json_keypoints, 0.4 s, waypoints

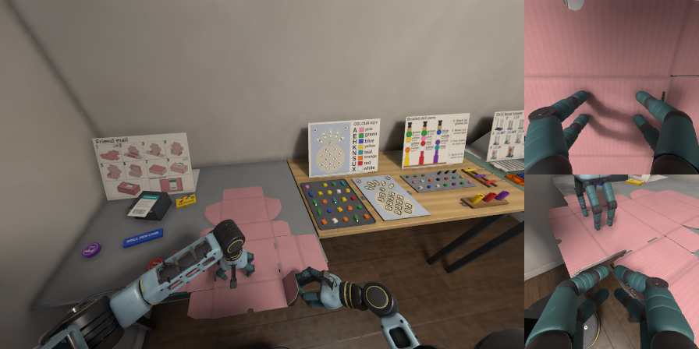R 307 -162 812, 44 69 -58, 84 -54 0, 5, tips 18 -11 131, 19 11 131, -19 11 131, -19 -11 131. L 386 38 797, 0 0 -100, 2 100 0, 63, tips 19 40 131, 19 -39 131, -19 -41 131, -19 40 131. Base. Camera 132 -13 1445, 75 -11 -65, -15 -99 0
{"right": {"points": [253.5, -244.0, 881.2, 296.4, -154.9, 812.1, 317.3, -168.5, 812.1], "thumb": [18.5, -10.5, 131.2], "index": [18.6, 10.6, 131.3], "middle": [-18.6, 11.1, 131.4], "ring": [-18.6, -11.4, 131.4]}, "left": {"points": [386.7, 38.2, 916.9, 387.5, 79.9, 797.0, 385.4, -2.9, 796.8], "thumb": [18.5, 39.6, 131.2], "index": [18.6, -39.4, 130.9], "middle": [-18.6, -41.2, 130.9], "ring": [-18.6, 39.7, 131.0]}, "base": [0.0, 0.0, 0.000]}

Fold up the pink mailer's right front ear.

{"right": {"points": [298.0, -174.7, 927.0, 301.8, -108.8, 825.9, 327.0, -115.1, 826.1], "thumb": [18.6, -11.4, 130.9], "index": [18.6, 10.6, 131.6], "middle": [-18.6, 11.0, 131.5], "ring": [-18.6, -11.3, 131.4]}, "left": {"points": [386.5, 39.4, 907.2, 386.9, 84.4, 787.3, 385.2, -5.1, 787.1], "thumb": [18.6, 40.9, 131.7], "index": [18.6, -43.9, 131.6], "middle": [-18.6, -44.2, 131.3], "ring": [-18.6, 42.5, 131.9]}, "base": [-0.4, 0.0, 0.000]}
